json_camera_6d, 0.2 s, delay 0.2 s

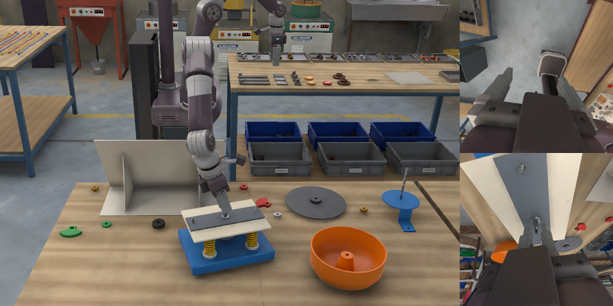R -15 153 1375, 28 81 52, -32 -43 85, 22. L 203 -423 2152, -2 89 45, 4 45 -89, 94. Base. Camera 914, 2 -89 -45
{"right": {"position": [-0.015, 0.153, 1.375], "rotation": [-0.906, 0.400, -0.140, -0.319, -0.428, 0.845], "gripper": 0.022}, "left": {"position": [0.203, -0.423, 2.152], "rotation": [0.999, -0.004, 0.046, 0.043, 0.450, -0.892], "gripper": 0.094}, "base": [0.000, 0.000, 0.000]}

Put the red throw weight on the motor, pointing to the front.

{"right": {"position": [-0.021, 0.114, 1.389], "rotation": [-0.906, 0.399, -0.141, -0.320, -0.427, 0.846], "gripper": 0.022}, "left": {"position": [0.203, -0.424, 2.153], "rotation": [0.999, -0.003, 0.047, 0.043, 0.449, -0.892], "gripper": 0.094}, "base": [0.000, 0.000, 0.000]}
